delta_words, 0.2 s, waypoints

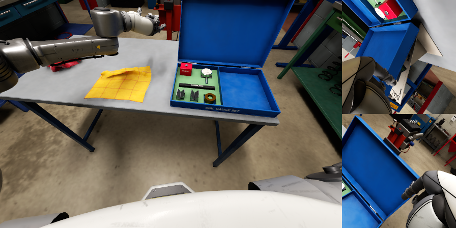R 425 53 401, 0 100 0, -14 0 99, 74, tips 9 -10 133, 17 112 134, 6 47 80, -11 43 72. L -87 223 695, 24 -4 97, -90 -38 21, 73, tips 9 10 133, 16 -112 134, 7 -47 80, -11 -44 71. Base. Head -8 54. Camera 1271, 0 81 59, 100 0 0

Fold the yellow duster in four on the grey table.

R right 1 tipaway 0 open 1t500500500i500500500m500500500r501500501 L left 108 up 18 away 42 tipnear 16 ccw 24 tipright 20 close 1t500500500i500500500m500500500r500500500 B500500500 E499500
